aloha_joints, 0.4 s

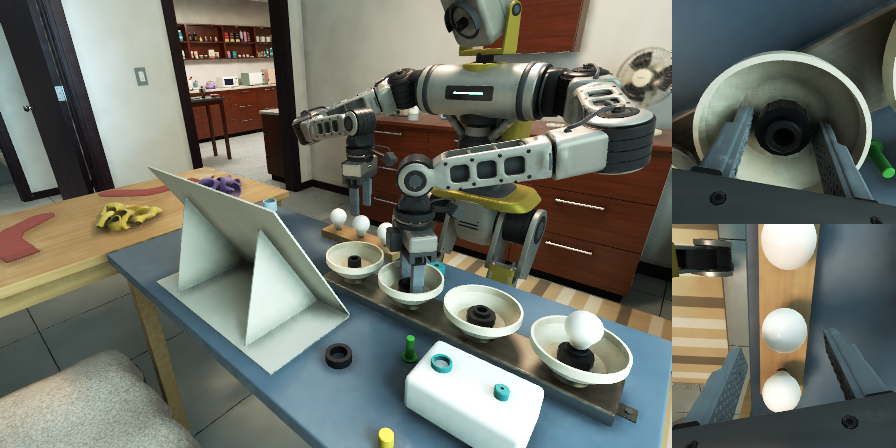R joints 60 47 -69 129 -106 101 -30, 325 -154 110, -1 0 -100, 96 29 -1, 65. L joints 82 26 -96 84 -96 80 -160, 487 103 65, 0 0 -100, 63 78 0, 51. Torso joints 416. Base. Camera 999 422 450, -65 -65 -40, -69 72 -4
[1.429, 0.452, -1.681, 1.461, -1.682, 1.390, -2.793, 0.46, 1.052, 0.814, -1.201, 2.246, -1.852, 1.770, -0.528, 0.59, 0.416, 0.000, 0.000, 0.000]

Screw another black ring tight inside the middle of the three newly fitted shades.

[1.433, 0.452, -1.684, 1.461, -1.677, 1.389, -2.343, 0.46, 1.052, 0.814, -1.201, 2.246, -1.853, 1.770, -0.528, 0.59, 0.416, 0.000, 0.000, 0.000]
